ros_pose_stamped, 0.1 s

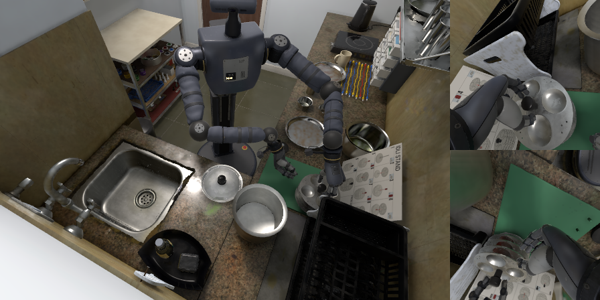R 596 150 116, 80 56 -20, -17 -11 -98, 18, tips 15 30 124, 21 64 126, 4 63 125, -13 64 122, -28 66 109. L 704 230 155, 0 0 -100, -100 4 0, 43, tips 15 -17 124, 24 -76 125, 6 -76 126, -10 -40 64, -21 -39 56. Base. Camera 1012 -303 1028, -56 16 -81, 26 96 1
right_pose: {position: {x: 0.5957, y: 0.1503, z: 0.1158}, orientation: {x: -0.688, y: 0.360, z: -0.291, w: 0.559}}
right_gripper: {position: 0.0179}
right_thumb: {thumb_x: 0.0148, thumb_y: 0.0305, thumb_z: 0.1243}
right_index: {index_x: 0.0207, index_y: 0.0637, index_z: 0.1257}
right_middle: {middle_x: 0.0038, middle_y: 0.0631, middle_z: 0.1249}
right_ring: {ring_x: -0.0128, ring_y: 0.0636, ring_z: 0.1215}
right_little: {little_x: -0.0278, little_y: 0.0661, little_z: 0.1088}
left_pose: {position: {x: 0.7036, y: 0.2303, z: 0.1548}, orientation: {x: 0.691, y: -0.722, z: -0.001, w: 0.002}}
left_gripper: {position: 0.0435}
left_thumb: {thumb_x: 0.0154, thumb_y: -0.0174, thumb_z: 0.1241}
left_index: {index_x: 0.0238, index_y: -0.0758, index_z: 0.1254}
left_middle: {middle_x: 0.0058, middle_y: -0.0759, middle_z: 0.1256}
left_ring: {ring_x: -0.0097, ring_y: -0.0402, ring_z: 0.0641}
left_little: {little_x: -0.0215, little_y: -0.0393, little_z: 0.0560}
base: {forward: 0.0000, left: 0.0000, turn_left: 0.000}

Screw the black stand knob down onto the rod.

right_pose: {position: {x: 0.5957, y: 0.1501, z: 0.1160}, orientation: {x: -0.687, y: 0.360, z: -0.291, w: 0.559}}
right_thumb: {thumb_x: 0.0152, thumb_y: 0.0303, thumb_z: 0.1248}
right_index: {index_x: 0.0206, index_y: 0.0636, index_z: 0.1257}
right_middle: {middle_x: 0.0038, middle_y: 0.0630, middle_z: 0.1249}
right_ring: {ring_x: -0.0128, ring_y: 0.0640, ring_z: 0.1214}
right_little: {little_x: -0.0278, little_y: 0.0662, little_z: 0.1088}
left_pose: {position: {x: 0.7043, y: 0.2293, z: 0.1558}, orientation: {x: 0.827, y: -0.563, z: -0.001, w: 0.002}}
left_thumb: {thumb_x: 0.0154, thumb_y: -0.0177, thumb_z: 0.1241}
left_index: {index_x: 0.0239, index_y: -0.0761, index_z: 0.1253}
left_middle: {middle_x: 0.0059, middle_y: -0.0764, middle_z: 0.1255}
left_ring: {ring_x: -0.0097, ring_y: -0.0402, ring_z: 0.0661}
left_little: {little_x: -0.0203, little_y: -0.0380, little_z: 0.0577}
base: {forward: -0.0001, left: 0.0000, turn_left: 0.000}
